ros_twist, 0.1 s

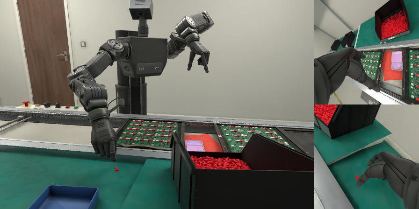R 628 -485 52, 8 19 -98, 93 -37 0, 32, tips 14 9 105, 13 71 95, 5 37 63, -9 34 56, -18 33 50. L 565 -65 285, 0 0 -100, -100 0 0, 61, tips 13 11 103, 13 -89 104, 5 -37 63, -8 -34 56, -18 -33 50. Camera 1127 -702 364, -77 58 -27, 60 80 1

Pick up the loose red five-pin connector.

right_twist: {linear: {x: 0.000, y: 0.018, z: -0.038}, angular: {x: 0.00, y: 0.00, z: 0.00}}
right_gripper: {position: 0.032}
right_thumb: {thumb_x: 0.000, thumb_y: 0.016, thumb_z: -0.023}
right_index: {index_x: 0.009, index_y: -0.022, index_z: -0.002}
right_middle: {middle_x: 0.000, middle_y: 0.000, middle_z: 0.000}
right_ring: {ring_x: 0.000, ring_y: 0.000, ring_z: 0.000}
right_little: {little_x: 0.000, little_y: 0.000, little_z: 0.000}
left_twist: {linear: {x: 0.000, y: 0.000, z: 0.000}, angular: {x: 0.00, y: 0.00, z: 0.00}}
left_gripper: {position: 0.060}
left_thumb: {thumb_x: 0.000, thumb_y: 0.000, thumb_z: 0.000}
left_index: {index_x: 0.000, index_y: 0.000, index_z: 0.000}
left_middle: {middle_x: 0.000, middle_y: 0.000, middle_z: 0.000}
left_ring: {ring_x: 0.000, ring_y: 0.000, ring_z: 0.000}
left_little: {little_x: 0.000, little_y: 0.000, little_z: 0.000}
